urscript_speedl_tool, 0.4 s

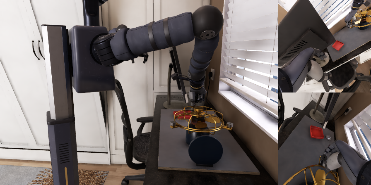R 271 311 959, -1 100 0, 37 0 93, 8, tips 16 32 124, 15 64 125, 6 45 63, -10 43 56, -22 42 51. L -4 94 1289, -1 100 1, -100 -1 9, 56, tips 15 -11 124, 23 -83 125, 7 -82 125, -10 -40 66, -21 -39 60. Base. Camera 454, 0 23 97, 100 2 0

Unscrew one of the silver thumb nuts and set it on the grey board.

speedl(in_tool([0.000, 0.003, 0.000, -0.01, 0.01, -0.69]), a=5) # right
rq_move(255) # right
set_thumb([-0.001, 0.004, -0.004]) # right
set_index([-0.001, -0.001, -0.002]) # right
set_middle([0.000, 0.000, 0.000]) # right
set_ring([0.000, 0.000, 0.000]) # right
set_little([0.000, 0.000, 0.000]) # right
speedl(in_tool([0.000, 0.000, 0.000, 0.00, 0.00, 0.00]), a=5) # left
rq_move(105) # left
set_thumb([0.000, 0.000, 0.000]) # left
set_index([0.000, 0.000, 0.000]) # left
set_middle([0.000, 0.000, 0.000]) # left
set_ring([0.000, 0.000, 0.000]) # left
set_little([0.000, 0.000, 0.000]) # left
set_base([0.000, 0.000, 0.000])
